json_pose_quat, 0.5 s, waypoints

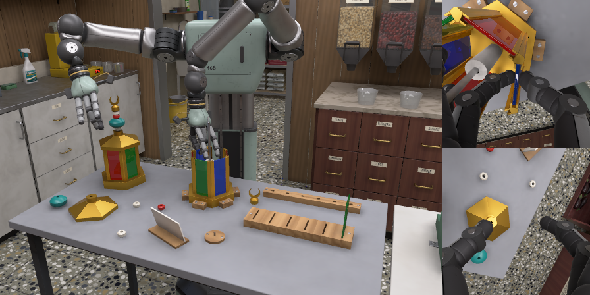R 521 -359 1135, 26 35 -90, 91 22 35, 53, tips 0 -36 145, 23 103 129, 0 35 147, -23 103 129. L 365 -76 997, 13 4 -99, -75 -65 -12, 1, tips 0 11 144, 23 -79 145, 0 -7 147, -23 -78 145. Base. Camera 1613 140 1489, -93 -10 -36, -10 99 -2
{"right": {"position": [0.521, -0.359, 1.135], "rotation": [0.001, -0.582, -0.782, -0.223], "gripper": 0.053, "thumb": [0.000, -0.036, 0.145], "index": [0.023, 0.103, 0.129], "middle": [0.000, 0.035, 0.147], "ring": [-0.023, 0.103, 0.129]}, "left": {"position": [0.365, -0.076, 0.997], "rotation": [0.043, -0.907, 0.415, -0.051], "gripper": 0.001, "thumb": [0.000, 0.011, 0.144], "index": [0.023, -0.079, 0.145], "middle": [0.000, -0.007, 0.147], "ring": [-0.023, -0.078, 0.145]}, "base": [0.000, 0.000, 0.000]}

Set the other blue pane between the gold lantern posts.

{"right": {"index": [0.023, 0.102, 0.129], "middle": [0.000, 0.034, 0.147], "ring": [-0.023, 0.102, 0.129]}, "left": {"position": [0.362, -0.079, 1.028], "gripper": 0.023, "thumb": [0.000, 0.021, 0.144], "index": [0.023, -0.094, 0.136], "middle": [0.000, -0.018, 0.146], "ring": [-0.023, -0.094, 0.136]}}
